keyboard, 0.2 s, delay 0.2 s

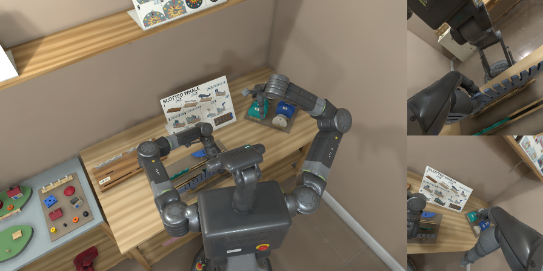R 188 844 810, 0 100 0, -14 0 99, 96, tips 15 -12 123, 21 106 124, 4 106 125, -13 107 122, -28 104 102. L -7 1234 755, -1 100 0, -52 -1 85, 0, tips 15 -38 124, 24 -53 126, 7 -53 125, -10 -40 64, -21 -39 57. Base. Camera 1360, -4 79 62, 100 4 0

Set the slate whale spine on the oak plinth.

L> a5 r29 q2 x1 ring 0 0 -1 little 0 0 -1
